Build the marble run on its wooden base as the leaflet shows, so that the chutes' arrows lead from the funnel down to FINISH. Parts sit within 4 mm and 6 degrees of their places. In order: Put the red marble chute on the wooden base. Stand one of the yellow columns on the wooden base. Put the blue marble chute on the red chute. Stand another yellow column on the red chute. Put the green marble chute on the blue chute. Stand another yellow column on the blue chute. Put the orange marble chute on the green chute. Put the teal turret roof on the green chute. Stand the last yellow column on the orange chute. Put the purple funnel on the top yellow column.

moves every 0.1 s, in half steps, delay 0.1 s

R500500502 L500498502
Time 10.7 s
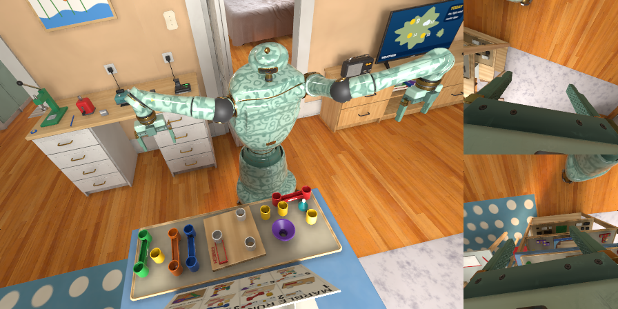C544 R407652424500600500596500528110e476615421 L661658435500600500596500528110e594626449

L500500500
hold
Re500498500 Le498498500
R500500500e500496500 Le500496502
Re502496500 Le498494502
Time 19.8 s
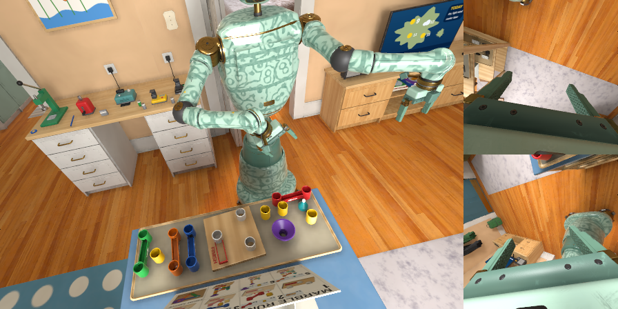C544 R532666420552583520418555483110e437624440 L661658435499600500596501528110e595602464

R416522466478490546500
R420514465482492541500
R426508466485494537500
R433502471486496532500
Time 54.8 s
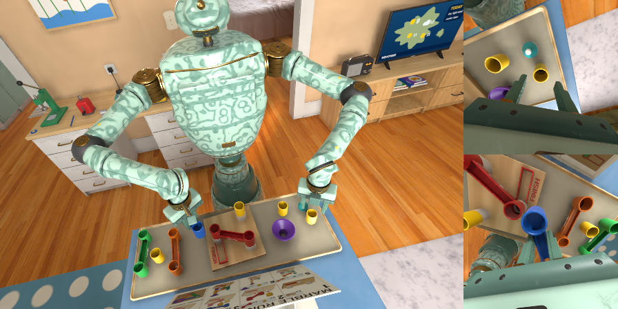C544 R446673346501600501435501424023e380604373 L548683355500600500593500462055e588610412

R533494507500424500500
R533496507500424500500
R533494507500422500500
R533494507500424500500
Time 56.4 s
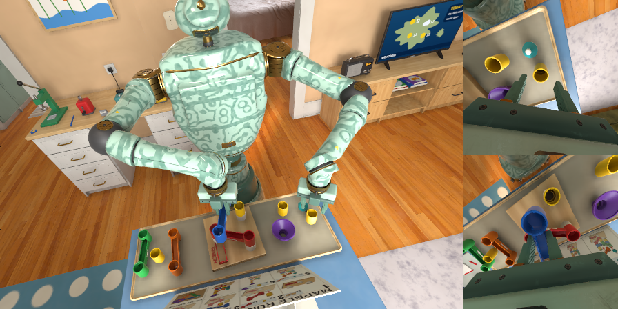C544 R474668351500600500600500495023e405590366 L548683355500600500593500462055e588610412

R514506504500466500500
R508510503500480500500
R504510503500490500500
hold
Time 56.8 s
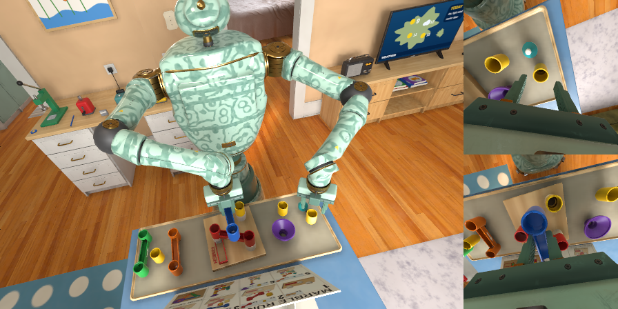C544 R477669352500600500598500521023e409590365 L548683355500600500593500462055e588610412

hold
hold
hold
R506500503 L500510502
R511502506 L500524500500498502500
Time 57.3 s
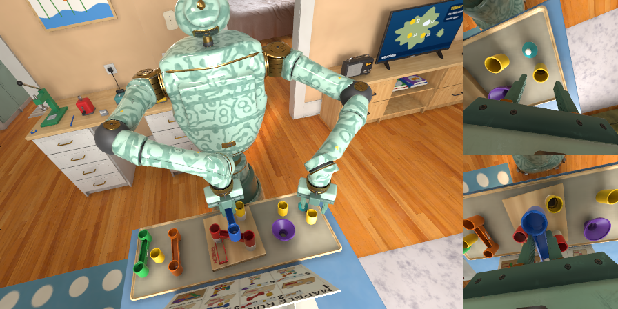C544 R477670352500600500597500523023e409590365 L548683355500600500593500462055e588610412

R521506509 L500538500
R531508512502500500500 L500546500
R535508513 L500544502
R533510513 L500538502
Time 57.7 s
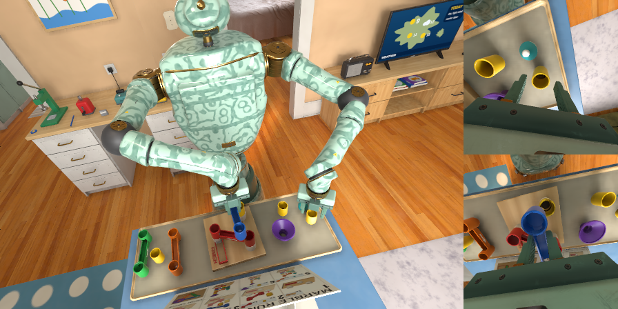C544 R482671354500600501597500524023e413592365 L548692355500600500593501463055e587614412

R525510511500498498500 L500526500
R517512508 L498516502
R508512503 L498506500
R502512502 L500502500500500500460
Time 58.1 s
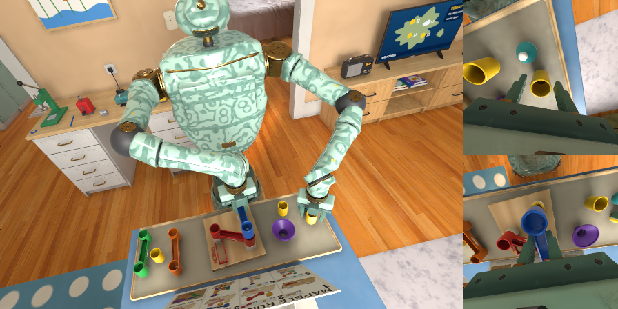C544 R487674356501600501597499524023e418594365 L548697355500600500593500463055e585618412

R500512502 L500500502500498500460
R498512502 L500498502500500500460
R498512500 L500498502500500500500
R500510500
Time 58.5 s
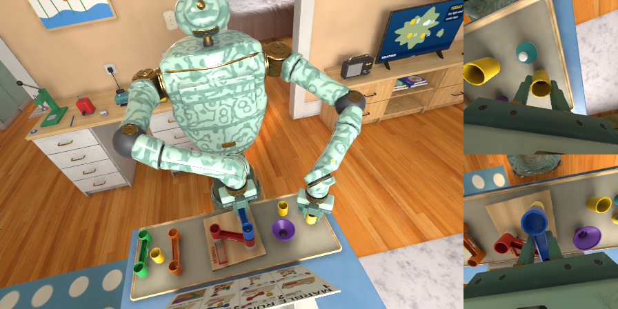C544 R487676356501600501597499524023e419596365 L548697355500600500593500463036e585618412

R500510500
R500508502
hold
hold
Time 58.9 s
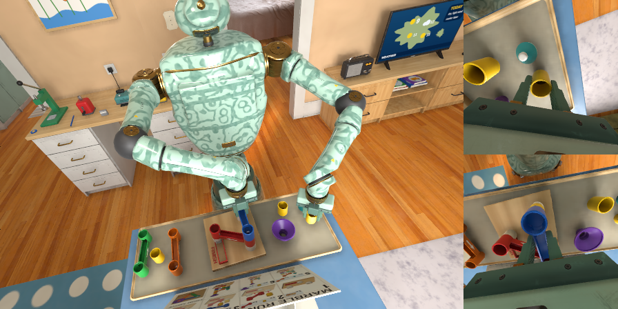C544 R487678356501600502597499524023e419597366 L548697355500600500593500463036e585618412

L500500500
hold
hold
R500504500500500500517
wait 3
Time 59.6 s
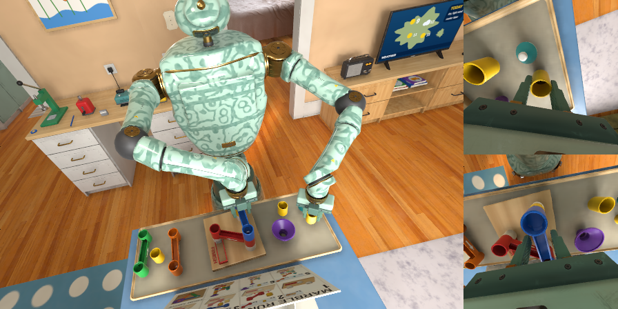C544 R487679356501600502597499524040e419597366 L548697355500600500593500463036e585618412

R498496502 L500496502
R500484502 L500486500
R498468502498502500500e492488499 L496472499
R490446499500512500500 L484452498
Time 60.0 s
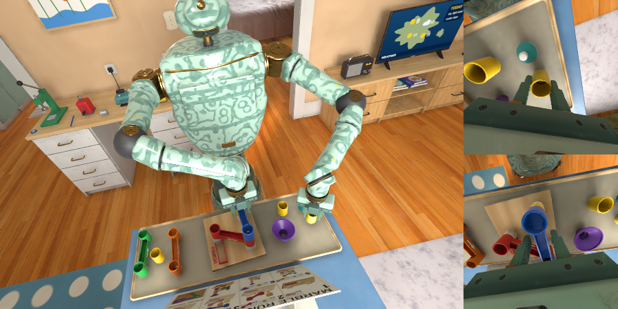C544 R487677356501600502597499524040e419596366 L548695355500600500593500463036e586617412

R475434494500526500500 L468438496
R451454491500548500500 L445434488
R431488487500568500500 L426436484
R422510483502578500500 L416442482
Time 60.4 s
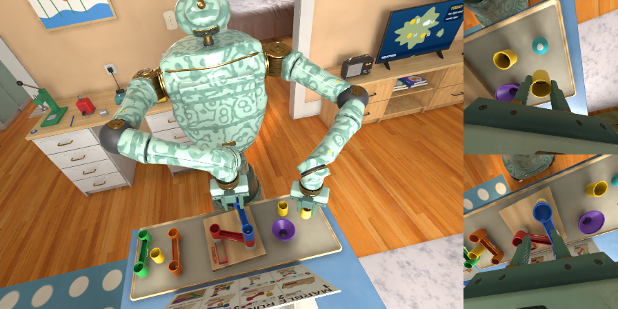C544 R480667354501600501600499499040e412591365 L540683353499600500593501463036e585612409

R422516483502578500500 L414446482
R421516485500580500500 L412450482500502500500
R421516485500580500500 L410448482
R422516483500578500500 L412450482498500500500
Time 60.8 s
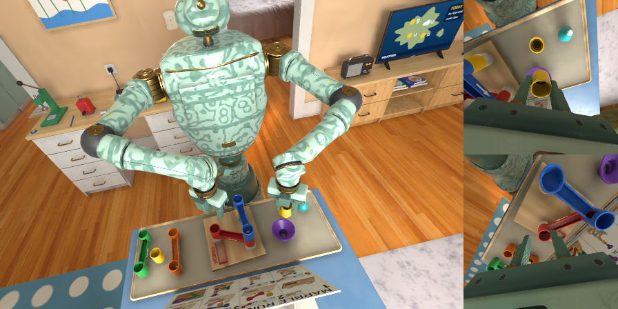C544 R463670351501600501583500444040e396594367 L521672349500600501593501463036e575606400

R422516483500578500500 L410450480
R422514483500580502500 L412452480
R421516485500580502500 L410454482
R421516485500578500500 L406466481
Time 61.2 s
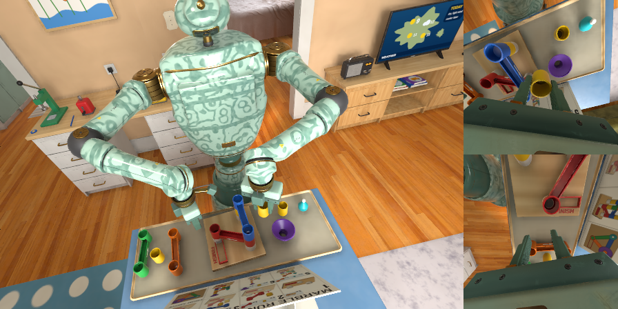C544 R447673347500600501538501407040e383597371 L502661345500600500593500463036e560600391

R422516483500578500500 L404482479498502500500
R420516483500580500500 L406504479
R422514483498580500500 L416522482
R422514483498578500500 L435534487
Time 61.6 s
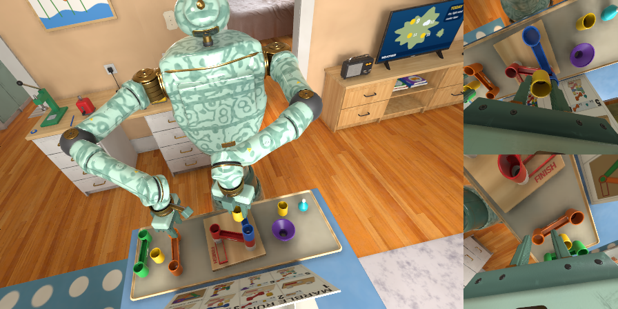C544 R430677343501600501481501402040e371600378 L482659341500600500593500462036e541598386

R421514485500578500500 L453536490
R423516485500578502500 L473532492
R424516483500578502500 L486524498
R424514483498576500500 L496512499
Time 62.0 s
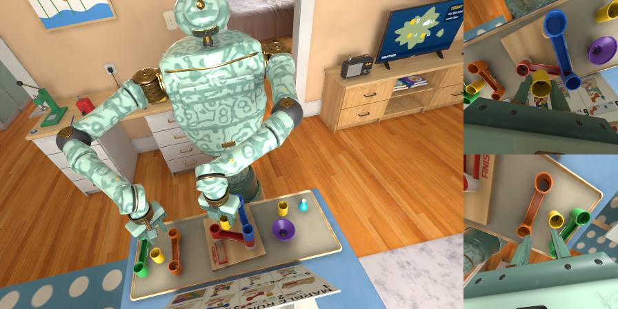C544 R414680339500600501430501428040e362603384 L473666339500600500593500462036e528603386

R427512486498574500500 L500504500
R439512490498562500500
R451510489498550500500
R465506493500534502500
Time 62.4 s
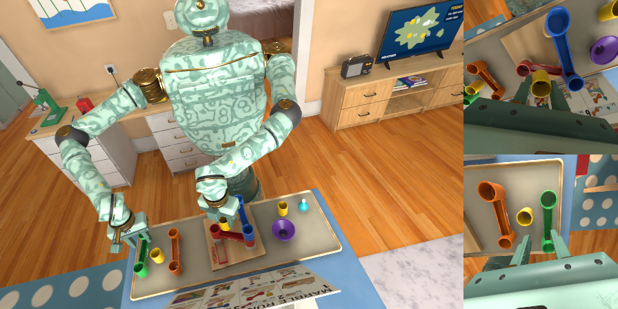C544 R400683336501600500404501471040e357605390 L473667339500600500593500462036e527604386

R478502497500522502500
R490500499500510500500
R498500500500504500500
hold
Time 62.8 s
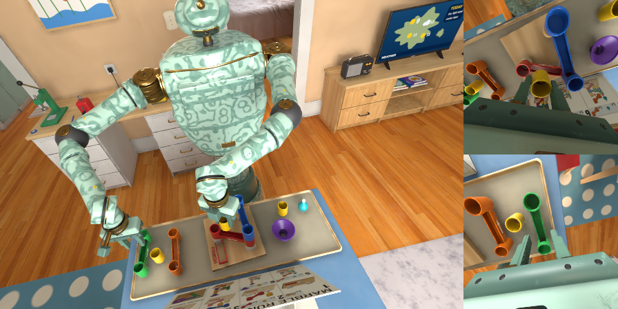C544 R396684335500600500401500485040e355606392 L473667339500600500593500462036e527604386

hold
R500498502
hold
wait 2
R501510504 L494500503
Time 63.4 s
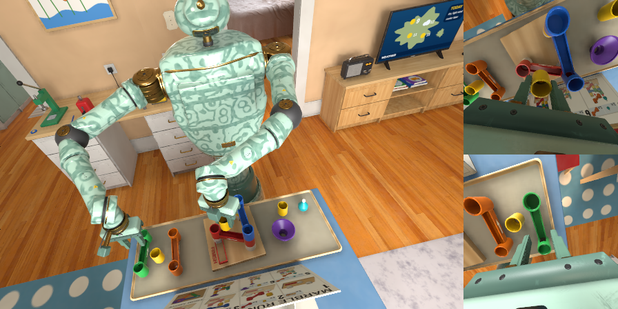C544 R396684335500600500401500485040e355606392 L473667339500600500593500462036e527604386

R501524510500498498500 L487502504
R500542512 L475506507
R501554508 L466508510
R501550504502500500500 L462508511500498500500
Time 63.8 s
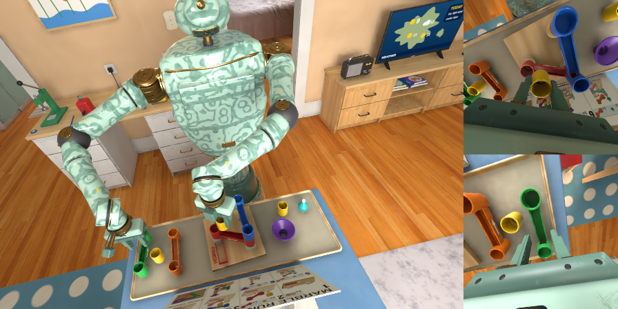C544 R396690337501600501401501484040e356608392 L469668340500600500593500462036e525604387

R502538502 L462508509
R500524502 L471510506
R500516500 L481510505
R500514500 L491510505
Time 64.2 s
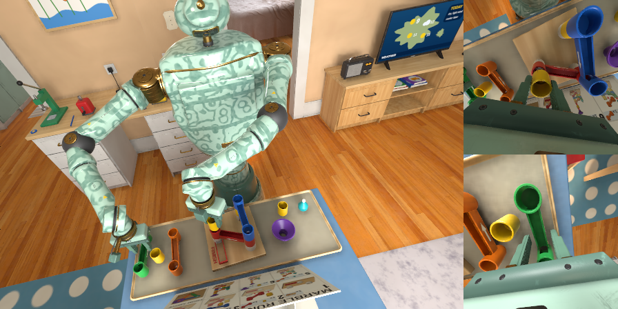C544 R396698337501600502401501484040e358612391 L462671342500600500593500463036e518606388

R500512500 L498512502
R500506500 L500512500
R500502502498500500460 L500512500
R500500502 L500512502
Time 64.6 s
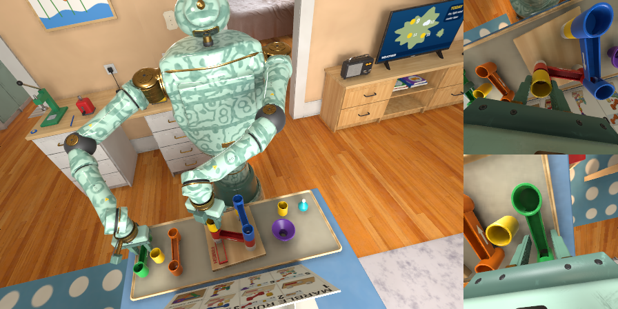C544 R396700337501600502401501484040e358613390 L462673342500600500593500463036e516607388

R500498502500500500500 L500512502
L500510502
L500506502
L502504502
